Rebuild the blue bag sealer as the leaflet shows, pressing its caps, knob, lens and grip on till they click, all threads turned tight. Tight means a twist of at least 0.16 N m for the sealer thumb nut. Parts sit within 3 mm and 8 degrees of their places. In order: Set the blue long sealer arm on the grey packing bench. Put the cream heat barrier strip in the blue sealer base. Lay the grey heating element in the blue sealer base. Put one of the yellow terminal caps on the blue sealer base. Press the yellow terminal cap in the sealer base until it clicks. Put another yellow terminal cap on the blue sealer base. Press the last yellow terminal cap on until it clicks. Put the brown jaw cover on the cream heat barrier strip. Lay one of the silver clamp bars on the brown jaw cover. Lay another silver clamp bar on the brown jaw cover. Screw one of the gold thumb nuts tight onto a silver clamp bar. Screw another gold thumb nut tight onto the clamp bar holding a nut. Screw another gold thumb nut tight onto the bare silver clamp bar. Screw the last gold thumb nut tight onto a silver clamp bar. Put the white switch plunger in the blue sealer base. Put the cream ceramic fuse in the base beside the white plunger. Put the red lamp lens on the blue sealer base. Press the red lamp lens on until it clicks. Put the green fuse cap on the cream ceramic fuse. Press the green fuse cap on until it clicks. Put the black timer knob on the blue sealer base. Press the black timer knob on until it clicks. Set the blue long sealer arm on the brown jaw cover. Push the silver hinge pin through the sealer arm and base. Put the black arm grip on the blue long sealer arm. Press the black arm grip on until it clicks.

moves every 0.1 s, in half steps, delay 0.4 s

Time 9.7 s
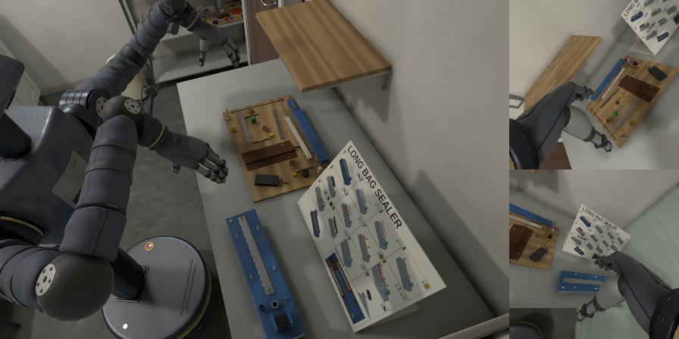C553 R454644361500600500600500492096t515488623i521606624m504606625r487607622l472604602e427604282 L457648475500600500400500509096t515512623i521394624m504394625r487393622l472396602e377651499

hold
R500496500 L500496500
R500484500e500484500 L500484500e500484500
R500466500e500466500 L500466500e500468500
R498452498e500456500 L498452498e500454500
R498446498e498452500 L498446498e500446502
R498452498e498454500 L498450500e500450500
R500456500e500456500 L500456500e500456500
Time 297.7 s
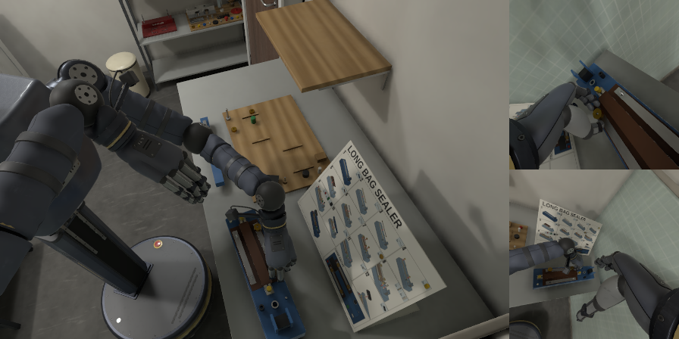C553 R451620337500600500595500470096t515488623i521606624m504606625r487607622l472604602e407580266 L496707323501600500486500599029t515475624i524431626m506432625r490460566l479461559e443665406

L500482500
L500470500
L500466502
L500476502500500502500
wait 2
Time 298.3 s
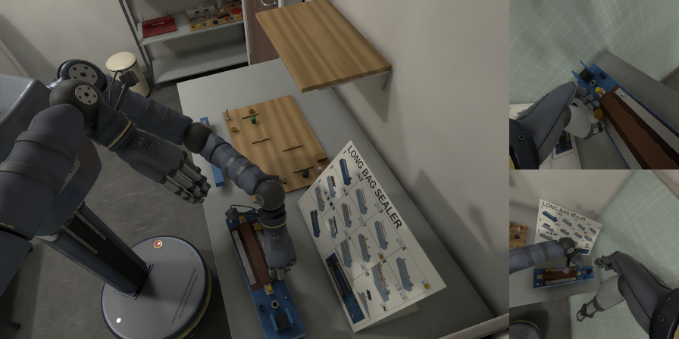C553 R451620337500600500595500470096t515488623i521606624m504606625r487607622l472604602e407580266 L496705323501600500486500599030t515476624i523431626m506431625r490460566l479461560e444664407

hold
Li500498500m500501500
Lt500508502i499489502m499509494
Lt500521502i496476502m499522478
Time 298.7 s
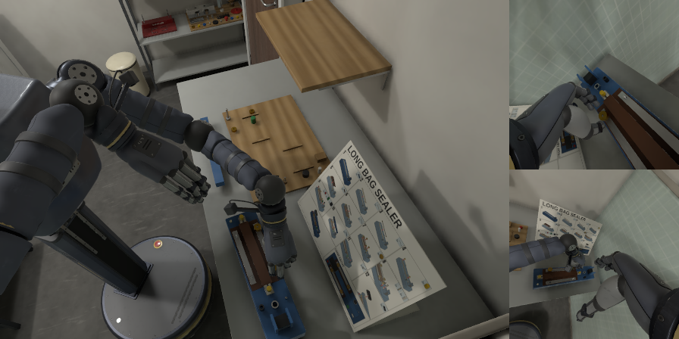C553 R451620337500600500595500470096t515488623i521606624m504606625r487607622l472604602e407580266 L496701323500600500486500599030t515476624i523431626m506431625r490460566l479461560e445663407

Lt500530500i494471499m499522463
Lt500527497i496477496m499512462
Lm500505477
Li498494498m501502488
Li497498499m501501494
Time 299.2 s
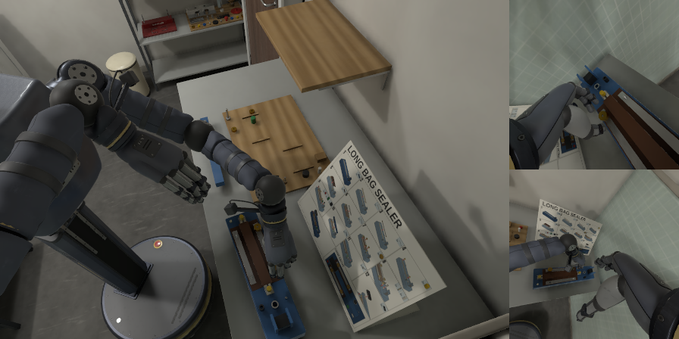C553 R451620337500600500595500470096t515488623i521606624m504606625r487607622l472604602e407580266 L496701323500600500486500599045t515490626i521412628m506448610r490460566l479461560e445663407

hold
L499494506498500500500t500492501i498508501
L499482516494498499500t500489501i499511501
L498478536492496498500t500486501i500512501
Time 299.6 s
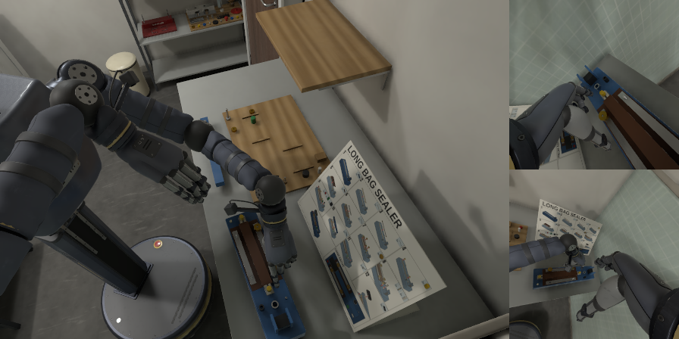C553 R451620337500600500595500470096t515488623i521606624m504606625r487607622l472604602e407580266 L496701323500600500486500599071t515512623i517395624m505457577r490460566l479461560e445663407

L494484558490494498500t500488500i500513500e487512569
L491494580488490497500t500488500i500513500
L488502596488488499500t500487500i500512500
L486510603490486500500t500488500i500513500
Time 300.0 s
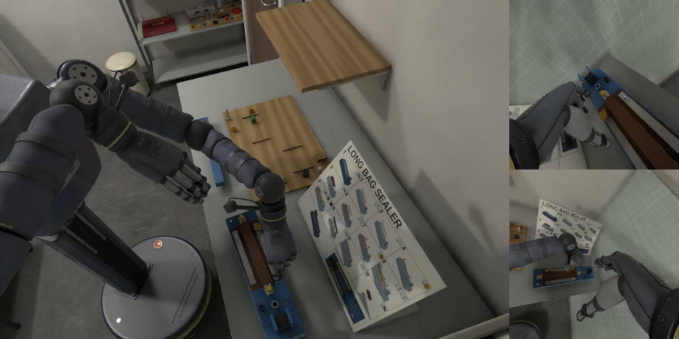C553 R451620337500600500595500470096t515488623i521606624m504606625r487607622l472604602e407580266 L496698325501600497485503599058t515503624i515404625m506456575r490460566l479461560e444664412

L486512605492484498500t500490500i500510500
L484514605494482499500t500492500i500505500
L482516603496482499500t500498500i500503500
L482516603496482499500t500498500
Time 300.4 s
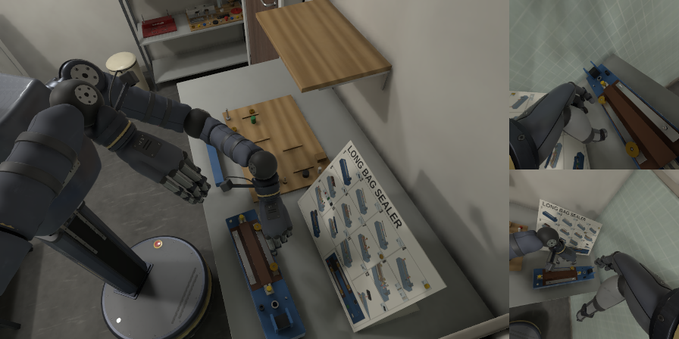C553 R451620337500600500595500470096t515488623i521606624m504606625r487607622l472604602e407580266 L494698343503599489478511597034t515487624i515420625m506456575r490460566l479461560e437669432

L482516603498482500500t501494499i501509499m500500499r500500499l500500499
L480518602498482500500t500499500i500501500m500500499r500499500l501500500
L481518600500482500500m499500500
L479516600500480500500m500500501
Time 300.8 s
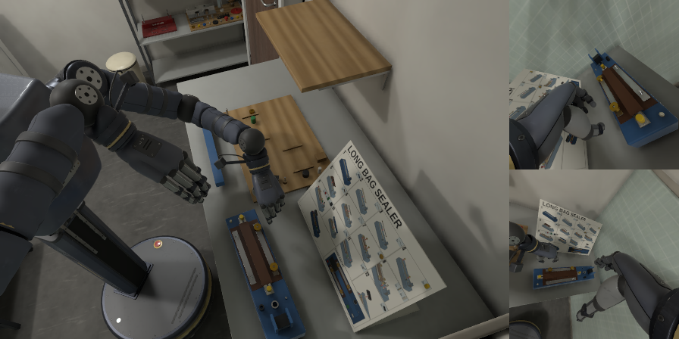C553 R451620337500600500595500470096t515488623i521606624m504606625r487607622l472604602e407580266 L490701365506599485465516593022t515479625i515428625m506456575r490460566l479461560e424669453

L478516602502480500500
L476516601502480502500
L476514601502480502500
L474514601502478502500
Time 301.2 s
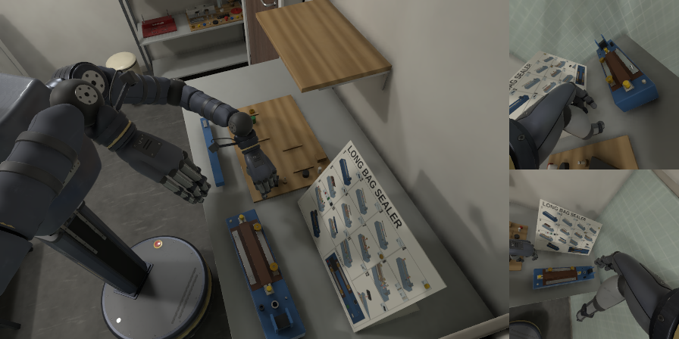C553 R451620337500600500595500470096t515488623i521606624m504606625r487607622l472604602e407580266 L486704387509598485453517587019t515477624i515430625m506456574r490459566l479461560e411663469

L475514599503478503500e451434547
L473514598503478503500e453438539
L471514598505478503500e449452530
L469514598505478505500e439474520
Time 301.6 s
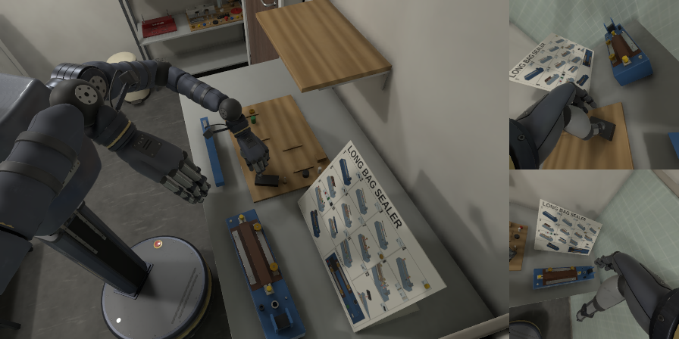C553 R451620337500600500595500470096t515488623i521606624m504606625r487607622l472604602e407580266 L482707409510599487440516579020t515478625i515429625m506456575r490459566l479461560e399650483

L468512600505478505500e428498509
L466512601505478507500
L466512601507478508500e426526492
L465510599507478508500e428536484
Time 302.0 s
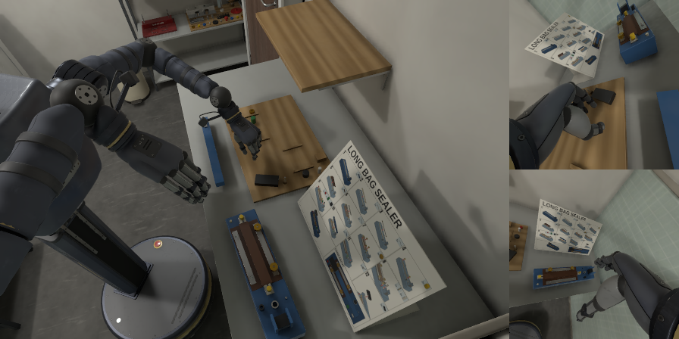C553 R451620337500600500595500470096t515488623i521606624m504606625r487607622l472604602e407580266 L476710430510599491428513568020t515478625i515429625m506456575r490459566l479461560e388640490

L463510594507478508500e433542477
L464512584506480510500e447530480
L469514569505484507500e461528481
L475516552503490505500e473526482
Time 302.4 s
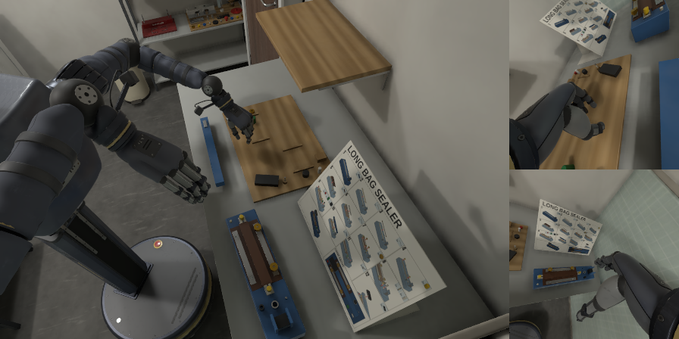C553 R451620337500600500595500470096t515488623i521606624m504606625r487607622l472604602e407580266 L469712452507600495417508556020t515478625i515429625m506456575r490459566l479461560e372645488

L483518533503494505500e484518488
L490514516
hold
hold
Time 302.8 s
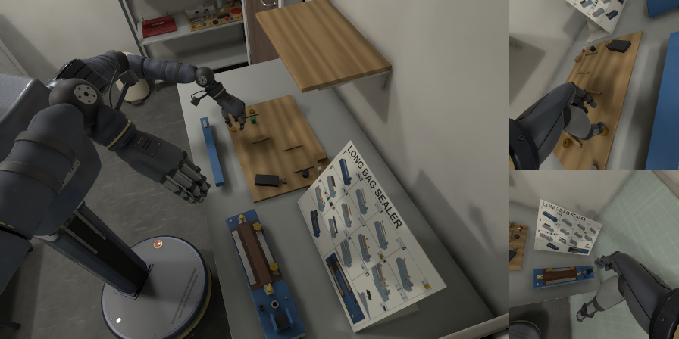C553 R451620337500600500595500470096t515488623i521606624m504606625r487607622l472604602e407580266 L461715469502600499410502544020t515478625i515429625m506456575r490459566l479461560e362652484

hold
hold
hold
L500506500500498500500
